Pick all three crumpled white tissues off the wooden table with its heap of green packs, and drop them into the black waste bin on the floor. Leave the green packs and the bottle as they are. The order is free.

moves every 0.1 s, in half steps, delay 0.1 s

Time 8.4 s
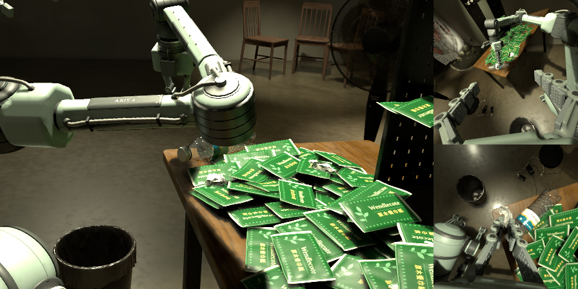C520 R483580504509594534597500475011e509548408 L401527525580544459446524420116e308573557

R432536570503496499500e504482579
R433538569
R434540567504498500500
R435546568504498500500
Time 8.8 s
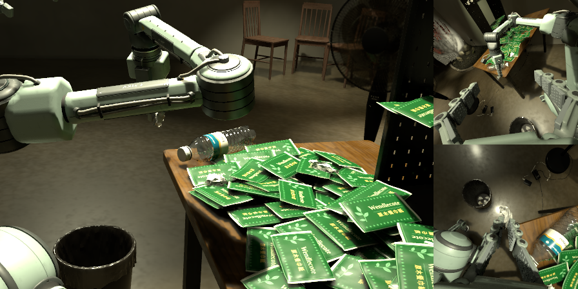C520 R468588520508593536597500477011e508545427 L401527525580544459446524420116e308573557

R436550566503496499500
R437552564
R440556563504498502500
R443558563504498500500e474512579
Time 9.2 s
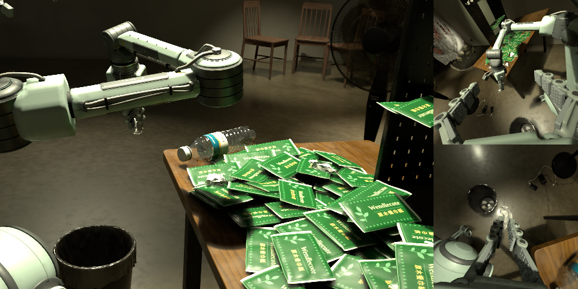C520 R454600534508593537598500479011e505547447 L401527525580544459446524420116e308573557

R443562561504496500500
R444564559
R445568557503498499500
R447568558503496499500
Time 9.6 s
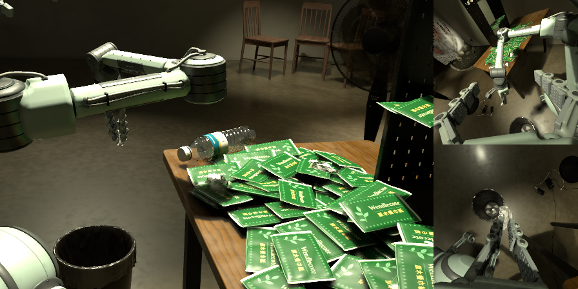C520 R441614547507592538598500481011e497553465 L401527525580544459446524420116e308573557

R448568556
R448570556504498500500
R448570556e453532559
R449568555503498499500e449536555
